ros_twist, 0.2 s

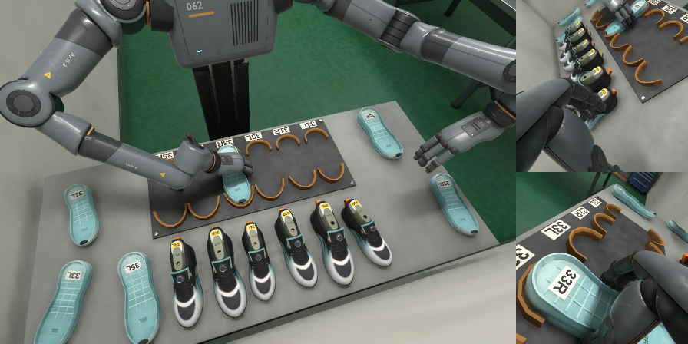R 315 -57 29, -11 2 -99, 0 100 2, 60, tips 16 5 124, 27 81 124, 6 82 124, -16 88 121. L 529 455 235, 0 14 -99, -8 99 14, 83, tips 17 3 123, 28 -97 125, 6 -96 124, -17 -97 121. Base. Camera 755 -109 796, -47 15 -87, 29 96 1

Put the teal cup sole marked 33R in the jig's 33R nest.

right_twist: {linear: {x: 0.000, y: 0.001, z: 0.006}, angular: {x: 0.00, y: 0.00, z: 0.00}}
right_gripper: {position: 0.060}
right_thumb: {thumb_x: -0.012, thumb_y: -0.115, thumb_z: 0.010}
right_index: {index_x: 0.008, index_y: 0.068, index_z: 0.008}
right_middle: {middle_x: 0.000, middle_y: 0.033, middle_z: 0.003}
right_ring: {ring_x: 0.000, ring_y: 0.025, ring_z: 0.000}
left_twist: {linear: {x: 0.000, y: 0.000, z: 0.000}, angular: {x: 0.00, y: 0.00, z: 0.00}}
left_gripper: {position: 0.083}
left_thumb: {thumb_x: 0.000, thumb_y: 0.000, thumb_z: 0.000}
left_index: {index_x: 0.000, index_y: 0.000, index_z: 0.000}
left_middle: {middle_x: 0.000, middle_y: 0.000, middle_z: 0.000}
left_ring: {ring_x: 0.000, ring_y: 0.000, ring_z: 0.000}
cmd_vel: {linear: {x: 0.000, y: 0.000}, angular: {z: 0.00}}
